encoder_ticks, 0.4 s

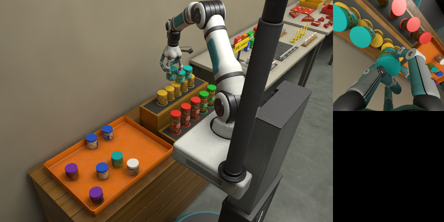R joints 31 43 79 1 59 -106, 607 -321 349, 0 1 -100, 25 97 1, 48, tips 0 28 100, 34 -12 148, 21 27 146, -20 27 147, -33 -13 148. Torso joints 781. Base. Camera -273 795 1141, 50 -62 -61, -76 -65 4
2396,2535,2945,2054,2715,838,48,0,28,100,34,-12,148,21,27,146,-20,27,147,-33,-13,148,781,0,0,2048

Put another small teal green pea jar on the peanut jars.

2415,2606,2888,2046,2700,671,33,0,28,100,16,-5,142,16,20,143,-14,20,144,-16,-8,142,782,0,0,2048
